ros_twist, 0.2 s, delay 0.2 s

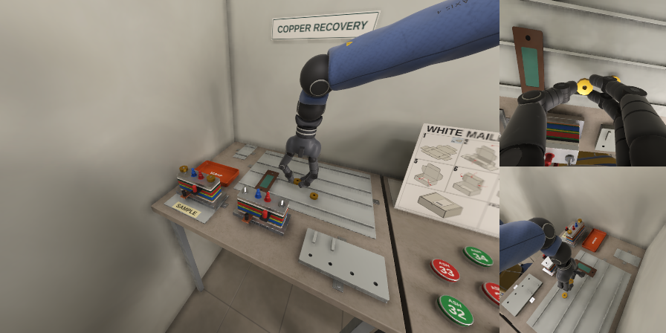R 669 -107 67, 1 0 -100, -27 -96 0, 17, tips 0 -20 175, 15 20 177, -15 19 177. Base. Head 7 34. Camera 144 6 471, 82 10 -56, 12 -99 0

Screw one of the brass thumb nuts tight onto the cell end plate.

twist: {linear: {x: -0.074, y: 0.126, z: 0.086}, angular: {x: 0.01, y: 0.03, z: -1.13}}
gripper: {position: 0.003}
thumb: {thumb_x: 0.000, thumb_y: 0.000, thumb_z: 0.000}
index: {index_x: 0.000, index_y: 0.000, index_z: 0.000}
middle: {middle_x: 0.000, middle_y: 0.000, middle_z: 0.000}
cmd_vel: {linear: {x: 0.000, y: 0.000}, angular: {z: 0.00}}
head: {pan: 0.00, tilt: 0.00}
